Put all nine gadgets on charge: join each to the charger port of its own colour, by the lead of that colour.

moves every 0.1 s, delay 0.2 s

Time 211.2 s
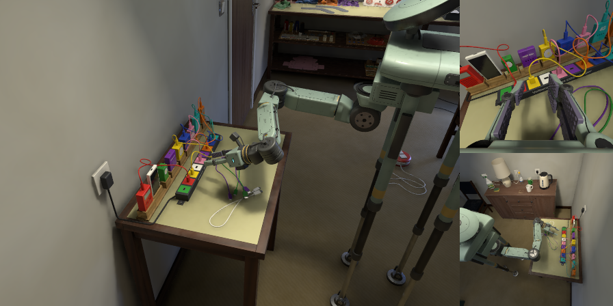C536 R489692500421548538552520583044e548656566

R509496497487509489500e503479496
R510497497487510488500e505477499
R511498497488509489500e505479499
R511499495487509489500e503487499
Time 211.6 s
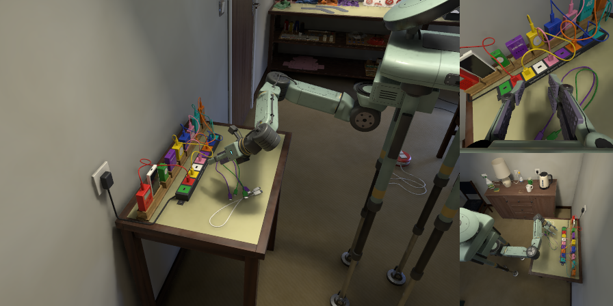C536 R494690499436567538567524570044e549646564

R510501495487509489500e500501501
R509503495488509489500e500501501
R508505494488509488500e501497501
R507506493487510489500e500502502
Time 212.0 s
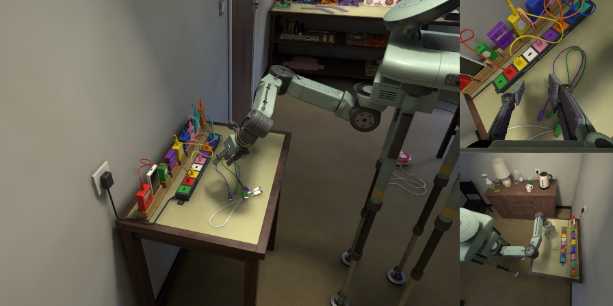C536 R498689497454583531580523555044e551641565

R505508493487510489500
R504510493488509489500
R503511494488509489500
R503511494488509489500
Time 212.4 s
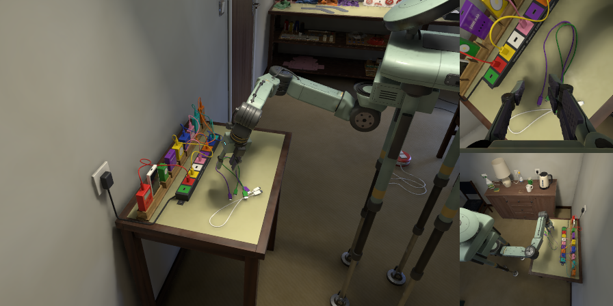C536 R502692494474594520591517538044e550643566

R503511494488509489500
R502511494489508490500
R502513494491506493500
R502514494494504496500e499511502
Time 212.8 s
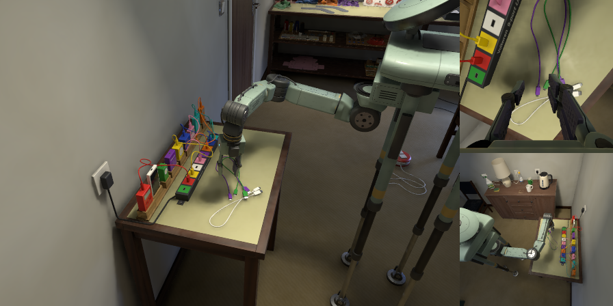C536 R503697492492600505597506523044e549651567

R501514494497502498500e499508500
R501512496499501499500e499506499
R500507497
R500502499
